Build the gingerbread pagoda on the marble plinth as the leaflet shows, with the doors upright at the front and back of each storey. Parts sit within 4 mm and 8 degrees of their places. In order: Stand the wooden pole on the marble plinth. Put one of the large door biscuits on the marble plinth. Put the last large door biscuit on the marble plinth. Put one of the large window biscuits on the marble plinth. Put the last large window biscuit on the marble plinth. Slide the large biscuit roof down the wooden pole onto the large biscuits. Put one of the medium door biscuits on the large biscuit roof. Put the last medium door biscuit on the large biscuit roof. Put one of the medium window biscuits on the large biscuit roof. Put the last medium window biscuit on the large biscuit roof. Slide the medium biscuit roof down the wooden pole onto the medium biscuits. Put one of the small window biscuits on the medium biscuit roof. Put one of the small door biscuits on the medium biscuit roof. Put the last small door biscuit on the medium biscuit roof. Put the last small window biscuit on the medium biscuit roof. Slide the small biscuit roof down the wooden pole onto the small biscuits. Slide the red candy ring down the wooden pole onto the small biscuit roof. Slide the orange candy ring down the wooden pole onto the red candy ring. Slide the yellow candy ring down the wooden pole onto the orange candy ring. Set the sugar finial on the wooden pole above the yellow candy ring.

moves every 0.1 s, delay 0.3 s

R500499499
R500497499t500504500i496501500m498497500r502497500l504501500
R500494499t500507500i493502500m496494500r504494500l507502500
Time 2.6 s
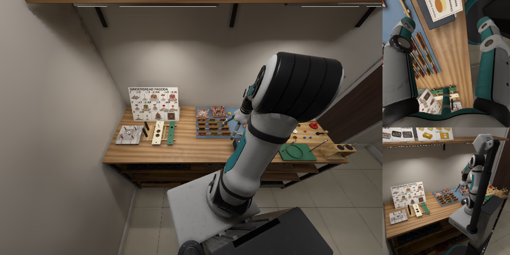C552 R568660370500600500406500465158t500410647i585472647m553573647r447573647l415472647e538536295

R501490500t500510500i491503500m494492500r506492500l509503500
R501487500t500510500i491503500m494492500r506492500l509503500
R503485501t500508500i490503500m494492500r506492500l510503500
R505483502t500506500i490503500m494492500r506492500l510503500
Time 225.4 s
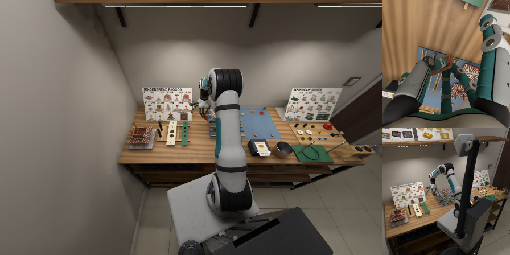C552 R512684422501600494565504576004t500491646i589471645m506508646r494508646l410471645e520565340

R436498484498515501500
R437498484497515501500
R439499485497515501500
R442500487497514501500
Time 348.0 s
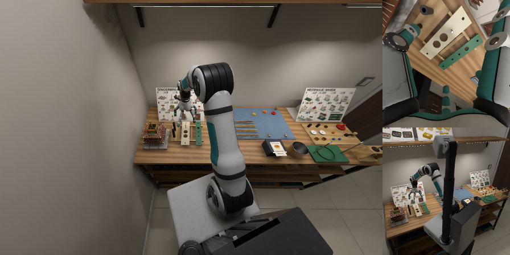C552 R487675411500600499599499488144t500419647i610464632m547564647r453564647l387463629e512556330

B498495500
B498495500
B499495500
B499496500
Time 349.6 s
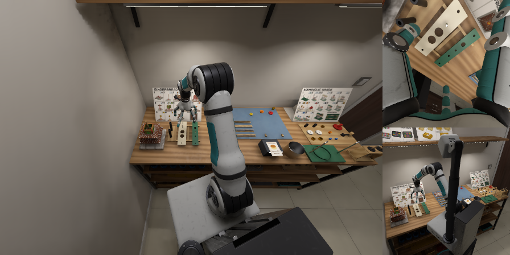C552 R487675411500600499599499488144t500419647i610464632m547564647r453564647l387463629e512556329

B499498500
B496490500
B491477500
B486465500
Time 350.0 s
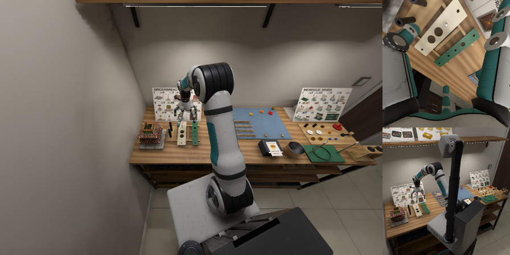C552 R487675411500600499599499488144t500419647i610464632m547564647r453564647l387463629e512556329

B483457499
B483454499
B484458500
B488468500
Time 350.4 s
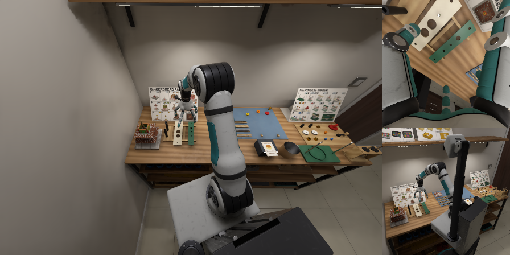C552 R488675411501600499599499488144t500419647i610464632m547564647r453564647l387463629e511556329

B493481500
R497499499501500500500 B500493500
B508497500
B514496500
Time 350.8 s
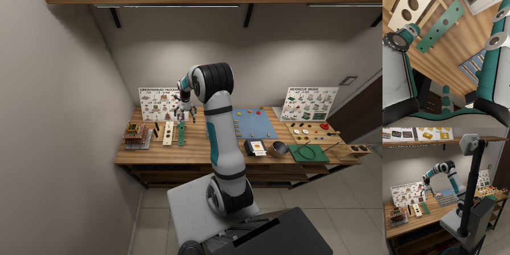C552 R486675411500600499599500488144t500419647i610464632m547564647r453564647l387463629e510556330

B514495500
hold
hold
hold
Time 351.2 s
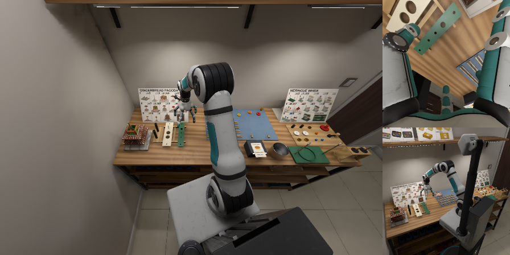C553 R487675411500600500599500488144t500419647i610464632m547564647r453564647l387463629e512556329

hold
hold
hold
hold
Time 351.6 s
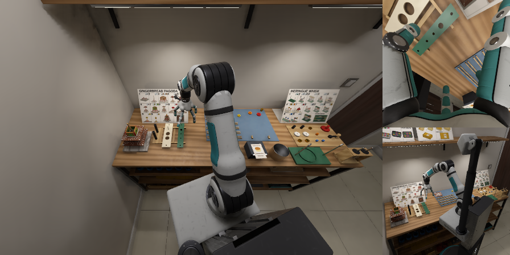C552 R487674411500600500599500488144t500419647i610464632m547564647r453564647l387463629e512555330

hold
R502497499
R504487501500497500500
R509477505500494500500
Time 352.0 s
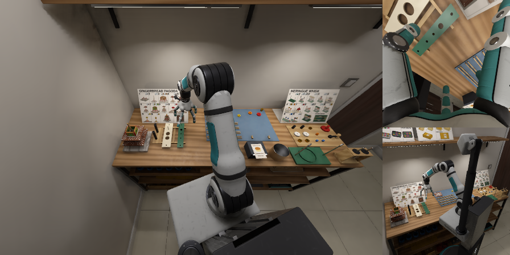C552 R487675411500600500599500488144t500419647i610464632m547564647r453564647l387463629e512556329

R525478515500495500500
R542487526500497500500
R551502533500500500500
R551514535500502500500
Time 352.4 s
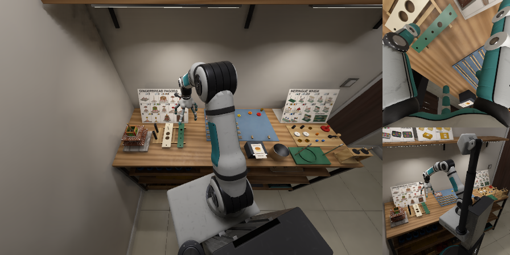C552 R491668414500600500600500494144t500419647i610464632m547564647r453564647l387463629e515554329

R548524534500503500500
R545530532
R540533529501502500500
R536534526
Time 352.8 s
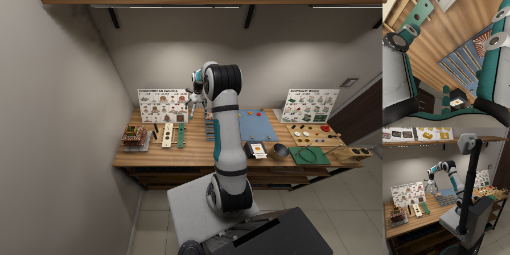C552 R512673428500600500600500492144t500419647i610464632m547564647r453564647l387463629e522563338

R533534524501501500500
R530533522501501499500
R528531521501501499500
R527530520501501500500
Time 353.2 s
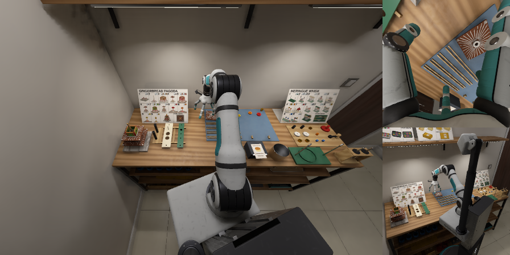C553 R526686439499600500600500490144t500419647i610464632m547564647r453564647l387463629e527574347

R525529519
R524528517
R521525515
R518521513
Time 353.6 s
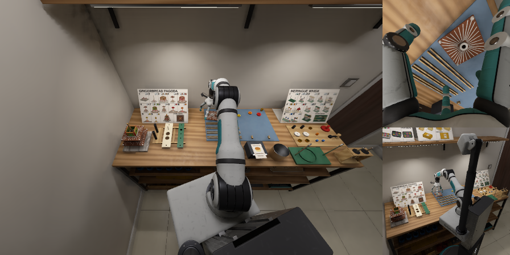C553 R539701449499600500599500489144t500419647i610464632m547564647r453564647l387463629e534595357

R510512508501501500500
hold
R500498499
R500498498500500499500
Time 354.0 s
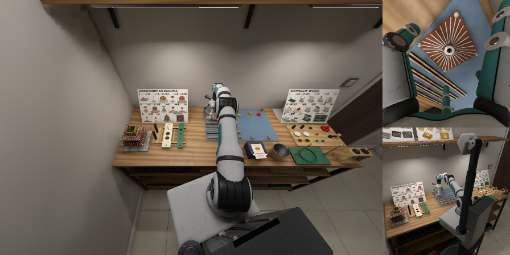C553 R546710455499600500599501488144t500419647i610464632m547564647r453564647l387463629e537611360

hold
hold
hold
hold
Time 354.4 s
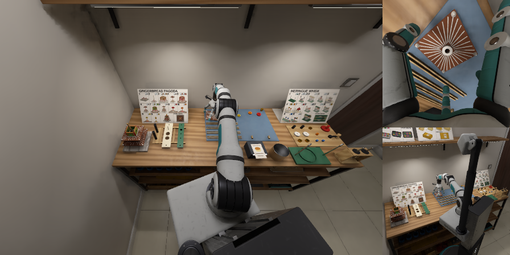C553 R547710455500600500599500488144t500419647i610464632m547564647r453564647l387463629e537611360

R499499498
R498499498
hold
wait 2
R500512498
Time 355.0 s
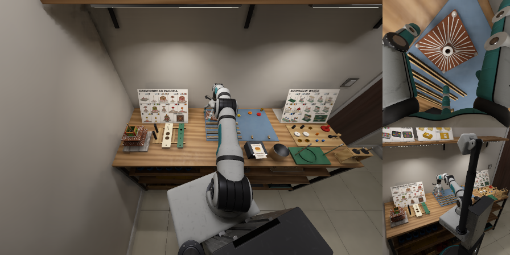C553 R546710455500600500599500488144t500419647i610464632m547564647r453564647l387463629e537611360

R500525498
R500530498
R500524498
R500514498
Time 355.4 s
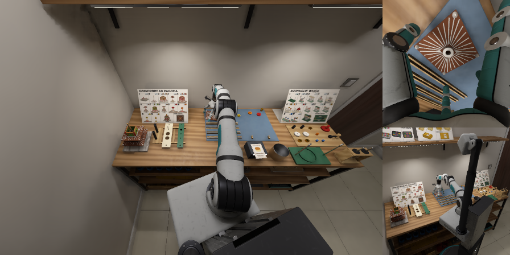C553 R546715455500600500599500488144t500419647i610464632m547564647r453564647l387463629e537615360

hold
hold
hold
Rt500503500i503499497m500499500
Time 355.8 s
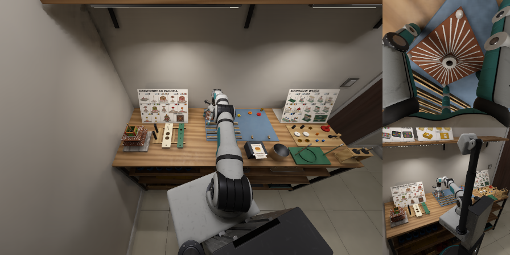C553 R546722455500600500599500488144t500419647i610464632m547564647r453564647l387463629e537621361

Rt500506500m498497500r502497500
hold
Rm497497500r502497500
Rt500502500m497497500r502497500
Rm497497500r502497500
Rt500502500m498496500r502497500
Rt500503500m498496500r502497500
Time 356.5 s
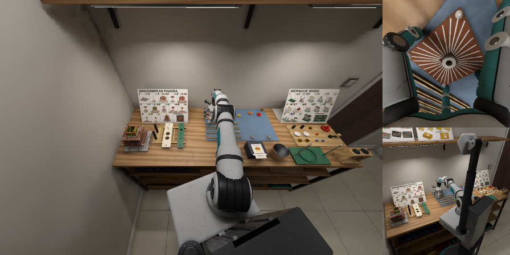C553 R546722455500600500599500488131t500426647i610464632m543559647r456560647l387463629e537621361

Rt500503500m498496500r502497500
Rt500499500m500501500r503497500
Rt500501500m499498500r501499500l501500501
Rt500508501i501500499m496494501r503496501l503501502
Rt500514501i497501502m493489501r506491501l506502505
Rt500515501i495502504m492489501r507490501l506502505
Rt500515500i495502504m492488500r507489500l506502505
Rt500515500i497501502m493488500l506502505
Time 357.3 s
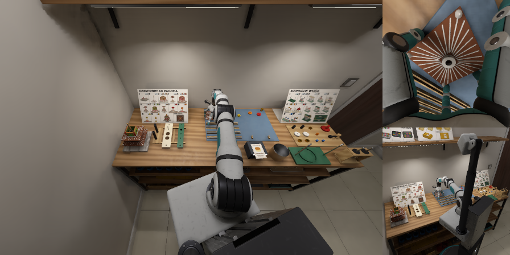C553 R546722455500600500599500488125t500429647i609465633m541557647r459557647l389464631e537621361

Ri499500501l506502505
Rl506502504
Ri501499499m494488500r505489500l506502504
R500498498l506502504
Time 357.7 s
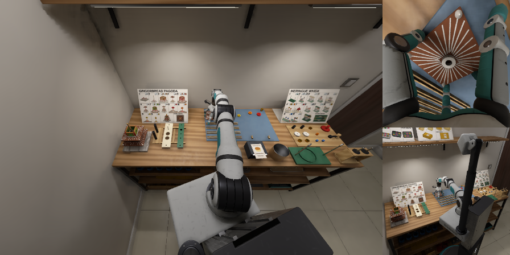C553 R546722455500600500599500488123t500429647i599468641m540556647r460556647l396466637e537621361

R500492498l506502504
R499484498
R495471495m495488500l502501501
R489460489500501500500
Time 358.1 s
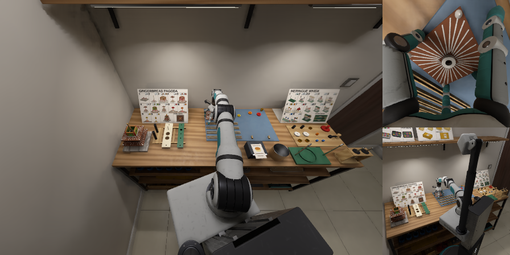C553 R546722454500600500599500488123t500429647i597468642m540556647r459556647l403468641e537619360

R481453481500502500500
R474454475500502500500l501501500
R467455471500502500500
R462456468500503501500m495488500r504489501l503501501
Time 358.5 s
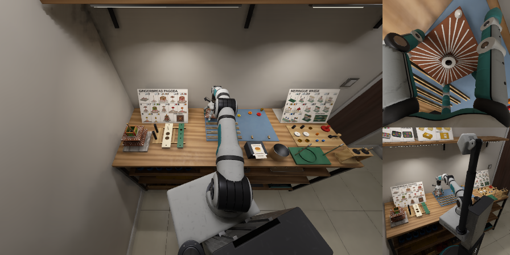C553 R544712453500600500599500487123t500429647i597468642m540556647r459556647l407469644e536607359

R457459466l503501501
R454463465499502500500
R450467466
R448471467499500500500
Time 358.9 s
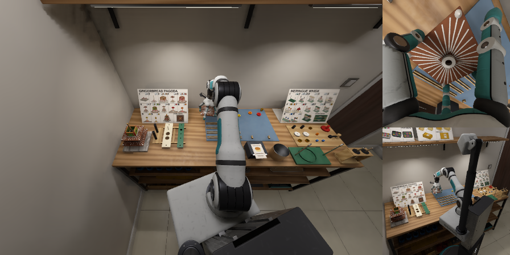C553 R529691440500600501599501483123t500429647i596468642m540556647r459556647l409471644e528575348

R446473469499499501500
R444475471499498501500
R441477475499497500500
R440478479499497500500t500516500m496488500r504489500
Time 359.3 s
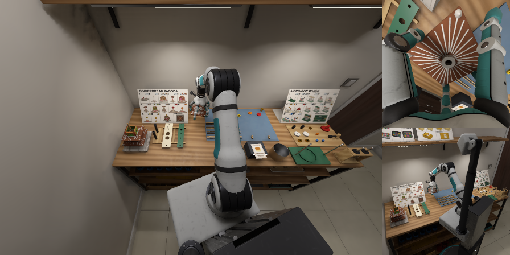C552 R510679427500600501598500482123t500428647i597468642m540555647r459555647l411471645e521564339

R439480483500496501500
R440481486500496501500
R442484488499496501500
R445485490499496501500
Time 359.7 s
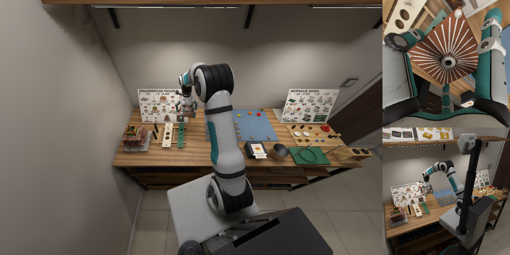C552 R482668416500600500599500486123t500428647i597468642m540555647r459555647l411471645e509557330

R448486491500496501500
R451486492500496501500
R454487492500497500500m497487500
R455488493500497500500
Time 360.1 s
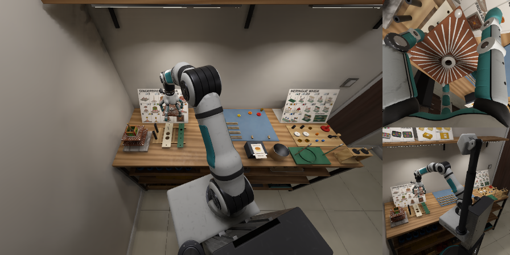C552 R457662411500600500600500493123t500428647i596468642m540555647r459555647l411471645e500559328

R457488494500497501500
R459488494500498501500
R462489494500498501500
R466491495
